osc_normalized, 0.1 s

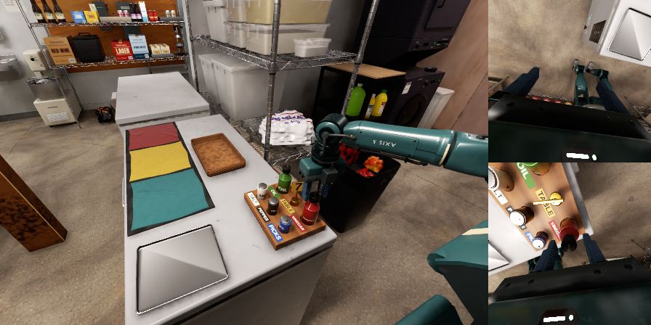R 429 -403 977, -1 -1 -100, -18 -98 1, 50. L 333 311 1184, 0 -1 -100, 1 -100 1, 110. Base. Head -24 36. Camera 110 -36 1405, 74 -33 -58, -41 -91 0

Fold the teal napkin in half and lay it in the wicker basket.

[0.000, 0.000, 0.066, 0.003, -0.009, 0.000, 0.09, 0.000, 0.000, 0.000, 0.000, 0.000, 0.000, -1.00, 0.000, 0.000, 0.000, 0.000, 0.000]
